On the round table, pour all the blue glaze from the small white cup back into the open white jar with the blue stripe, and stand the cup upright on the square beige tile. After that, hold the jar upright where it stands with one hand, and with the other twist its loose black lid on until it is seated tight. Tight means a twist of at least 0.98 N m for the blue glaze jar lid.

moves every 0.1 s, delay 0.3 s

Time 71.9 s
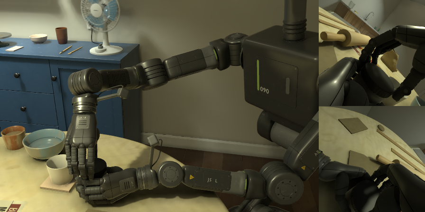C524 R454623432501600499504499400075t515498624i521591625m504584626r487575621l472590609e492589520 L450634435413518546548509587053t516491623i521422625m504423625r488421621l473420609e581638435

Ri500494500 Ll501504500
hold
hold
Ri501494501
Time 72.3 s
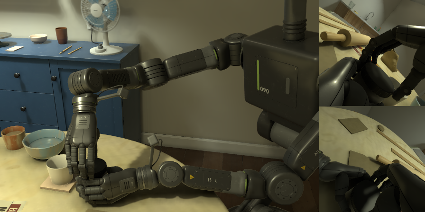C524 R454623432501600498504498400074t515498624i520590625m504584626r487575622l472590609e492589520 L450634435413518546548509587053t516491623i521422625m504422625r488421621l472420609e581638435

Ri501494501
hold
Ri500496500
hold
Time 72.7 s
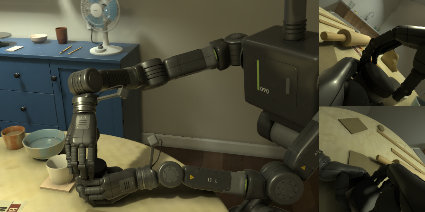C524 R454623432501600499504499400074t515498624i521588626m504585626r487575622l472590609e492589520 L450634435413518547548509587053t516491623i521422625m504422625r488421621l473420609e581638435

hold
Ri500496500
hold
Ri500495500
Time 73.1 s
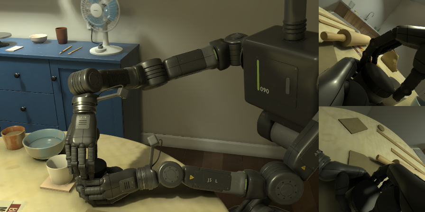C524 R454623432501600499504499400073t515498624i521587625m504585626r487575622l472590609e492589520 L450634435413518547548509587053t516491623i521422625m504423625r488421621l473420609e581638435

hold
Ri501495500
Rt500511501i500495500m500496499r500504500
Rt501530500i500485499m500492498l500499500
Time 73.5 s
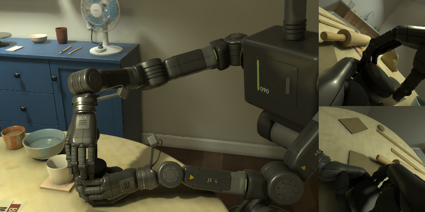C524 R454623432501600499504499400072t515498624i520585625m504585626r487576622l472590609e492589520 L450634435413518547549509587053t515491623i521422625m504423625r488421621l473420609e581638435

Rt502547494i499476497m500487497l500498501
Rt503547492i500474496m500486497l500498501
Rt503546492i499472496m501484497r501494499l500497501
R501499500501506501500i499472495l500498500
